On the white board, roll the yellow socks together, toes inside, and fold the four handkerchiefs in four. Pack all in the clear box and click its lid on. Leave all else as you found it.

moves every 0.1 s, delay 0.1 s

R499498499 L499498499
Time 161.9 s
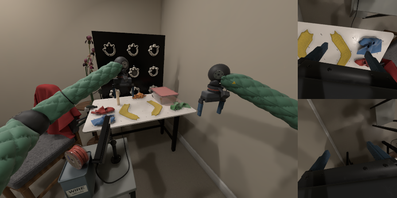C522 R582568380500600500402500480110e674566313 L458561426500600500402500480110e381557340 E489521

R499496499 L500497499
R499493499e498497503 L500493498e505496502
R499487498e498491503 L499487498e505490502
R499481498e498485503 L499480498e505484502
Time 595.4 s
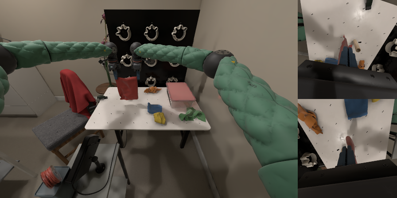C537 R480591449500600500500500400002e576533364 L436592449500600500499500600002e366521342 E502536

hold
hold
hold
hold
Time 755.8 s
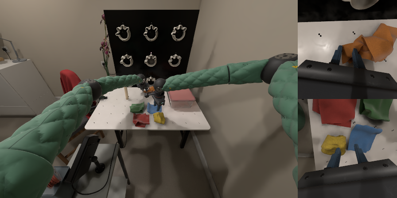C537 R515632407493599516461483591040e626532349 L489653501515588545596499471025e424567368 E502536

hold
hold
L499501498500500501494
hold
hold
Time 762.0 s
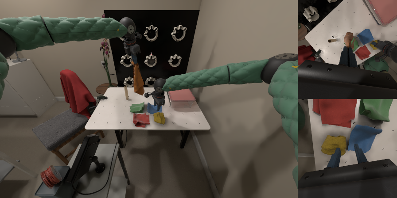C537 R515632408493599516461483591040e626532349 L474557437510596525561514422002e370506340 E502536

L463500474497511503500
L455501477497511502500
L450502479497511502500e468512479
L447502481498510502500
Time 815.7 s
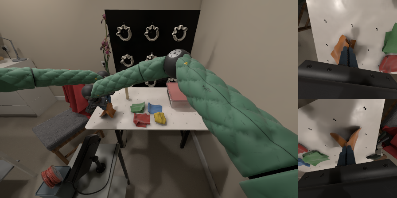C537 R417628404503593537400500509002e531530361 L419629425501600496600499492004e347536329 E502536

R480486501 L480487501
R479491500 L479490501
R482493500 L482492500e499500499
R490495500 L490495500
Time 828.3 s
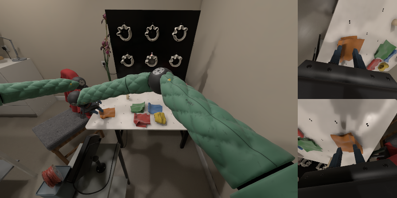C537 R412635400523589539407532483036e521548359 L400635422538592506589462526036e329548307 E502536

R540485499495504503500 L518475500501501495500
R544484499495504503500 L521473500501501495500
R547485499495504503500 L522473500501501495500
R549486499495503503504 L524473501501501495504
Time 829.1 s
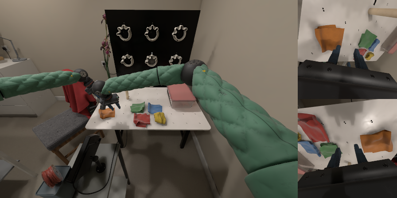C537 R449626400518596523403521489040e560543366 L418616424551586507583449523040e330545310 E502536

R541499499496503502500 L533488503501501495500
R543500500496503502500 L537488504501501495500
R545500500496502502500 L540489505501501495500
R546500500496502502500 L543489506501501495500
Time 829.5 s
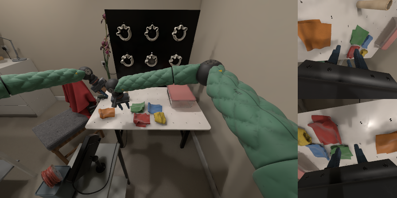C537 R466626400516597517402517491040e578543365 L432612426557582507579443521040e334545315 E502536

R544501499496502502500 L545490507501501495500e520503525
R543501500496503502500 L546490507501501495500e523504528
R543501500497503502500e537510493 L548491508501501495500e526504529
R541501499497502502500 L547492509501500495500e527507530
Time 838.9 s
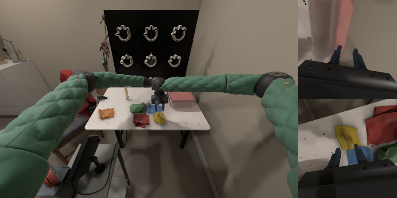C537 R520632401507600500400507500040e628550348 L541618467597523503523403500034e420556368 E502536

hold
L499498498501500501500
R499498498501500500500 L499499498500500506500
R499499498502500501500 L499500498500500511500
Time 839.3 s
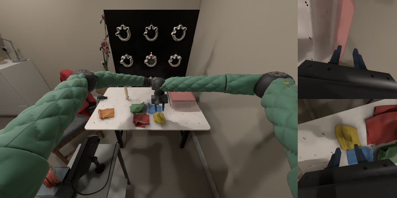C537 R520632400507600501400507500040e629550348 L541619466596526503526404500034e421553368 E502536

R499501498503500501500 L501499498500500514500
R500502498504500501500 L501500498501500515500
R499503497504500500500 L502499499501500515500
R499503497504500500500 L500500499500499516500e525487501
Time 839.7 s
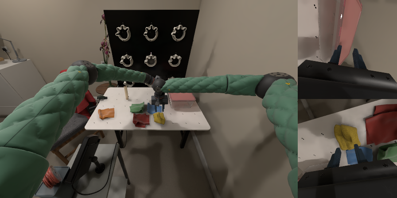C537 R520633400506600505400506500040e630550347 L542619467589545503545411500034e426541368 E502536

R498504496503500501500 L501499499500499515500
R498504496503500501500 L501499499500499515500e526494501
R499504496503500500500 L502498499501500515500e528495501
R499504496504500500500 L502499498500500516500e530496500
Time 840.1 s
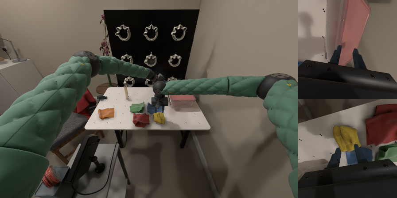C537 R520635399505599510400505500040e631551347 L542619467578563504563422500034e432533368 E502536

R499503497504500501500 L502498498500500515500e531497500
R498502497503500501500 L502499498500499515500e531500500
R499501498503500501500 L501499499501499515500e532502501
R499501498503500500500 L501500499501500515500e533505500
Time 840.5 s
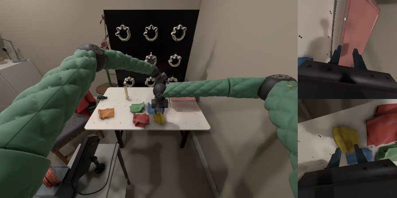C537 R519637398504599514400504500040e632552346 L543619467563578505578437501034e441526367 E502536

R499499499503500500500 L501501498500500516500e534509500
L502501498500500517500
L501502499501499517500e537512499
L503503498501499517500e538518500
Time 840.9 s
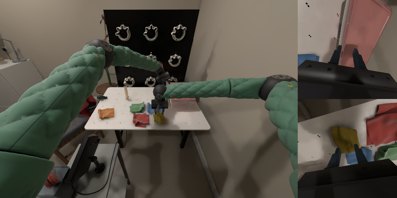C537 R519637398503599517400503500040e632552346 L545621467541591505591459501034e452523366 E502536

L502504498500499517500e539524500
L502504498500500518500e543527499
L501504499500500517500e542530498
L501504498501500517500e539533498
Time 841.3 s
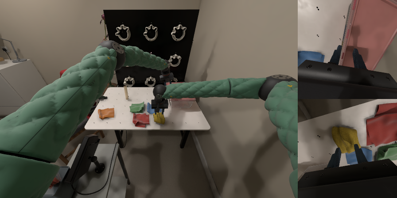C537 R519637398503599517400503500040e632552346 L545623467521598505598479501034e464525365 E502536

L499504498501499517500e539536497
Re497501502 L497504498501499517500e537539496
L497505498500500511500e528538497
L498505498500500504500e517534500
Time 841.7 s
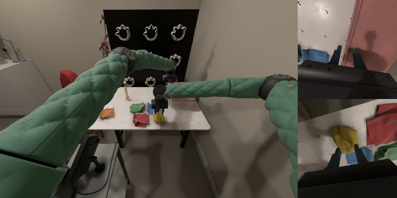C537 R519637398503599517400503500040e631551346 L545626467499600505600501502034e473532364 E502536

L497506498e510530501
L497504499e509530501
hold
L499499498
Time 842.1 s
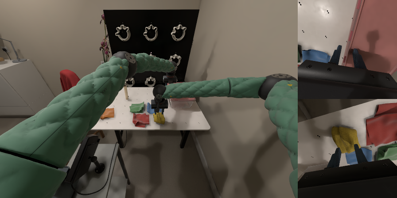C537 R519637398504599517400504500040e631551346 L545627467500600505600500502034e472535365 E502536

hold
hold
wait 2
R498499499
hold
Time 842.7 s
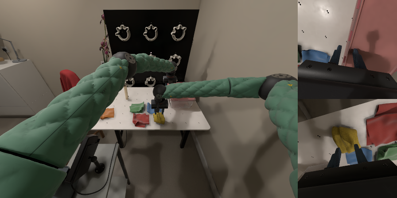C537 R519637398503599517400503500040e631551346 L545628467500600505600500502034e472535365 E502536

hold
hold
L499500498500500500497
L499503498
L500504498e511530499
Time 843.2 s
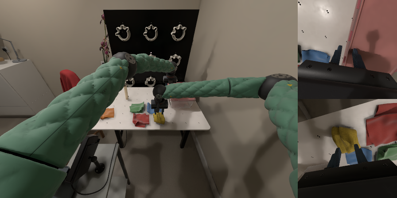C537 R519637398503599517400503500040e631551346 L545629467499600505600500502031e472535365 E502536

L499504498e509531500
hold
hold
hold
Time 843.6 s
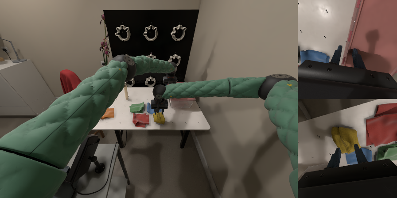C537 R519637398503599517400503500040e631551347 L545629467500600505600500502031e471538365 E502536

L498501498501500501495
hold
hold
L498501498e512524499
L498501498500500500494e512525500
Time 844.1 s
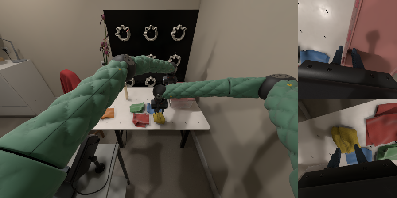C537 R519637398503599517400503500040e631551347 L545629467499600506600500502026e471538366 E502536

L498500498e511525500
Le512523499
hold
hold
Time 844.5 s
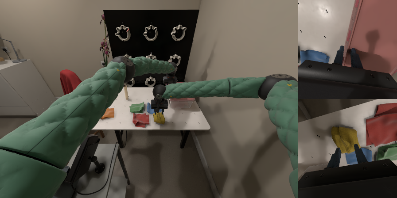C537 R519637398503599517400503500040e631551346 L546629467500600506600500502021e470539366 E502536

L498500498500500500496
hold
Le512524499
L498500498500500501496
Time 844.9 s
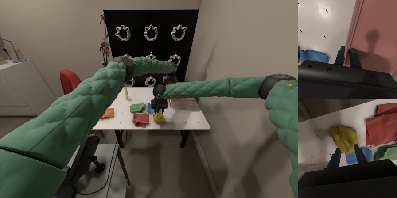C537 R519637398503599517400503500040e631551347 L545629467500600505600500502014e469540366 E502536

hold
L498500498
R499499499
L497500498501500500496
hold
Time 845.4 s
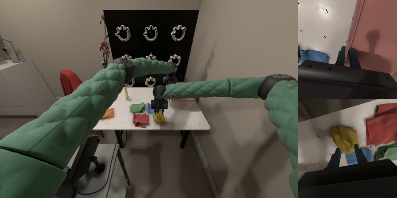C537 R519637398503599517400503500040e631551347 L545629467499600505600500502013e469541366 E502536

L498500499500500500496
hold
hold
hold
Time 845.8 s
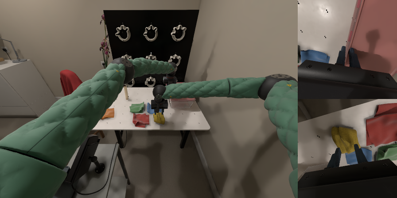C537 R519637398503599517400503500040e631551347 L545629467500600505600500502012e469541366 E502536

L498498498
L498496498
L498495498
L499493498
L499492498
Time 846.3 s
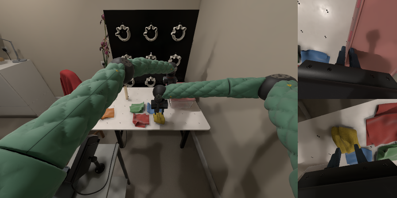C537 R519637398503599517400503500040e631551346 L545629467499600505600500502012e468540366 E502536

L499493498
hold
hold
hold
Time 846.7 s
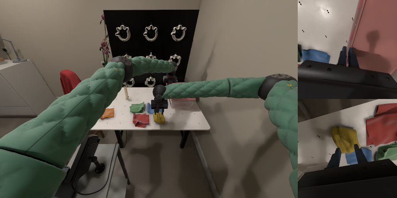C537 R519637398503599517400503500040e631551346 L545627467499600505600500502007e468539366 E502536

hold
L498498498
hold
hold
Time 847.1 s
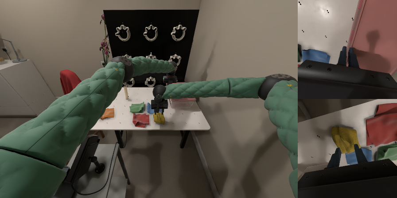C537 R519637398503599517400503500040e631551346 L545628467499600505600500502007e468539366 E502536

L498498498
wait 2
R500496501497500499500 L498497498501501493504
R502493503494499499497 L498495498500501487507
R503489506492499499500 L493492499500500483500
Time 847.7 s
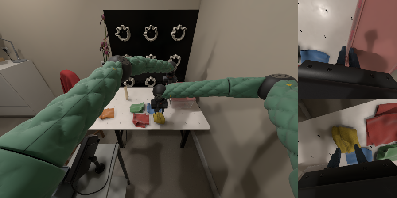C537 R519636399504599511400504499040e630551347 L545627467511599505599489501014e461538367 E502536

R505487509492499499500 L494492498500500483503
R507484513493500499500 L492490499500501483500
R509482515493500499500 L492490499500501482503
R510484516493499499500 L492491499499501482500
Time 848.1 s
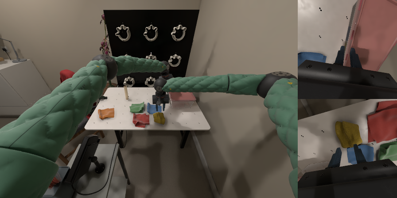C537 R523631404505600502400505499037e630548347 L543624466531595505595469501020e445539369 E502536

R512486517493499499496 L493492499500501483500
R515488520494500499500 L495495498500500483500
R521488522496500499497 L496497498500500483500
R527489526497500498500 L497498498499501483500
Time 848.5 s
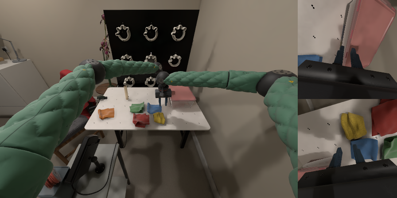C537 R531626413506600493400506497030e630547347 L541622466555584505584445500020e430546369 E502536

R534489529497500498500 L497499499500501484504
R540489533498500498500 L497500499500500484500
R543490533498500498495 L497500499500500484505
R543490533498500498500e495498503 L497500499500501483500
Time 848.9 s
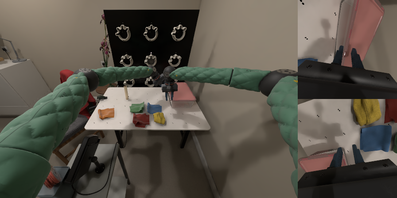C537 R545622425508599490400508497025e632546346 L540623466570571504571430500025e421557368 E502536

R541491531497500498500 L497499498500501483500
R537491528497500497500 L498499498499500483500
R532493523497500497495 L499498499500500484500
R523494516498500498500 L500498499500501484503
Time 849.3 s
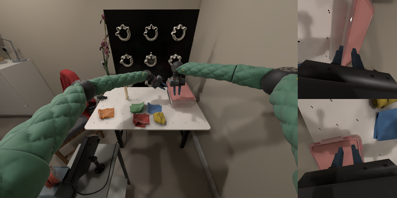C537 R562619438512598485401511497020e632544346 L540623466586552504552414499028e415571365 E502536

R516496510498500498500 L500497498500501484500
R507497504 L499497498500500490500
hold
L499496499500500499500
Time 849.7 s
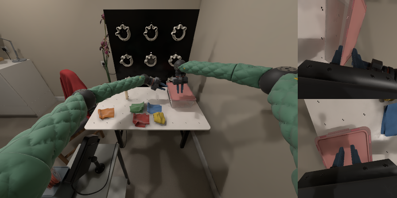C537 R565619440513598483401512496020e631544346 L540623466591542503542409499028e413580363 E502536

hold
hold
L500498499e515501502
Le514491504
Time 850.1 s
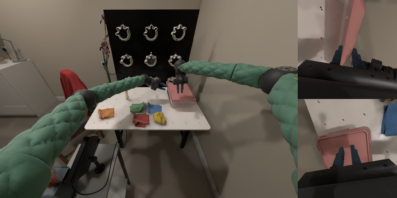C537 R565619440513598483401513496020e631544346 L540623466591541503541409500028e414580363 E502536

R499498499 Le514484505
Le515481506
Le517480506
Le519480506
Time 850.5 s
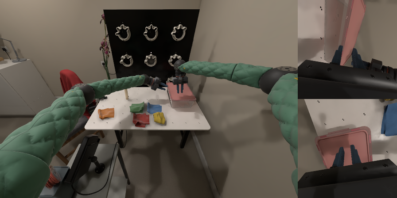C537 R565618440513598483401513496020e631544346 L540622466591541503541409500028e414569365 E502536

Le521481506
Le521484505
Le523483505
L499498498e524484505
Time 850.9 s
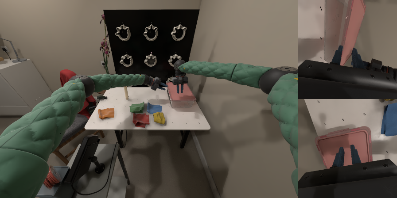C537 R565619440513598483401513496020e631544346 L540623466591541503541409500028e417558367 E502536

Le525486505
Le523491503
hold
hold
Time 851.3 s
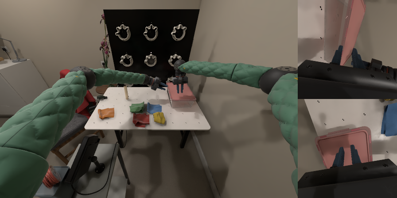C537 R565619440513598483401512496020e631544346 L540622466591541503541409499028e420550368 E502536

hold
hold
hold
R505499503501500501497 L499498499500500496500
R512499508502500502493 L500497499500500492500
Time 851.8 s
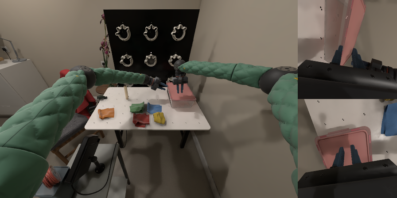C537 R565619441513598484401512496020e631544346 L540622466592540503540408499028e420551368 E502536

R522500515503500502500 L499499499500500490500
R529500521503500502494 L500498499500500489500
R538500526503501502500 L501500498500500489500
R541501529504500502500 L501500498500501490500
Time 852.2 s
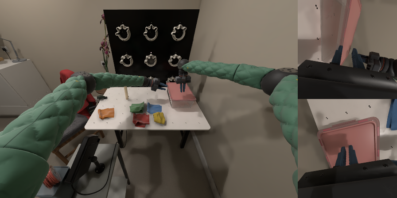C537 R575619448510599487400509497010e633545345 L540622466596528503528404500028e418561367 E502536

R544501531504500502500 L501500499500500490500
R543501530504500502497 L501500499500500490500e518531499
R540502528503500501500 L500501498500500489500
R534503524503500501495 L500500499500500489500
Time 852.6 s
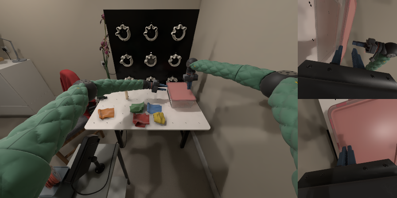C537 R595621462506599492400506498003e632548346 L541623466599513502513401499028e418570366 E502536

R524503517504500502500 L500501498500500490500
R516504511504500502500 L502499498500501490500
R507510505504500502500 L503500498
R500516501503500502500 L504502498
